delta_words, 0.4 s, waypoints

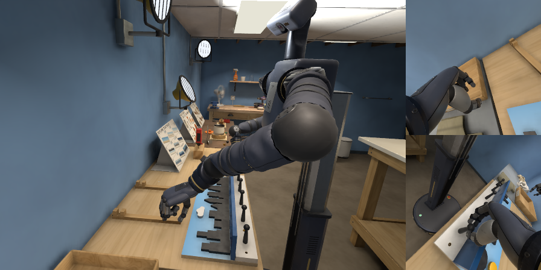R 227 509 1116, -2 100 2, 15 2 -99, 16, tips 15 30 124, 25 60 125, 5 60 125, -10 43 56, -22 42 51. L -80 431 570, -11 99 -1, 99 11 9, 19, tips 15 -23 124, 16 -70 125, 6 -43 74, -10 -40 66, -22 -39 60. Base. Camera 614, 1 27 96, 100 -4 0

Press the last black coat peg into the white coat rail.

R up 19 tipaway 0 open 19t500491500i499511500m500511500r500497503l501497503 L right 0 open 1t500501500i500500500m500500500r500500500l500500500 B500500500
